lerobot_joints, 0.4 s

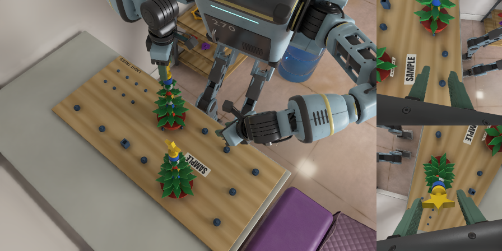R joints 141 27 -91 102 -66 95 -35, 444 -85 324, -1 0 -100, 93 36 -1, 58. L joints 135 46 -113 101 134 -62 110, 479 141 205, -18 -54 -82, -94 34 -1, 32. Torso joints 409. Base. Camera 924 277 1007, -43 -26 -86, -51 86 -1
{"right_j1.pos": 141.2, "right_j2.pos": 26.7, "right_j3.pos": -91.0, "right_j4.pos": 101.7, "right_j5.pos": -65.7, "right_j6.pos": 95.4, "right_j7.pos": -34.9, "right_grip.pos": 53, "left_j1.pos": 134.6, "left_j2.pos": 45.8, "left_j3.pos": -112.6, "left_j4.pos": 100.7, "left_j5.pos": 133.9, "left_j6.pos": -62.4, "left_j7.pos": 109.9, "left_grip.pos": 29, "t1.pos": 409.3, "forward.pos": 0.0, "left.pos": 0.0, "turn_left.pos": 0.0}

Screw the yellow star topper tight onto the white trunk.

{"right_j1.pos": 136.6, "right_j2.pos": 26.6, "right_j3.pos": -84.8, "right_j4.pos": 101.9, "right_j5.pos": -68.9, "right_j6.pos": 99.8, "right_j7.pos": -84.8, "right_grip.pos": 17, "left_j1.pos": 134.8, "left_j2.pos": 45.9, "left_j3.pos": -112.5, "left_j4.pos": 100.8, "left_j5.pos": 134.0, "left_j6.pos": -62.5, "left_j7.pos": 110.0, "left_grip.pos": 29, "t1.pos": 408.2, "forward.pos": 0.0, "left.pos": 0.0, "turn_left.pos": 0.0}
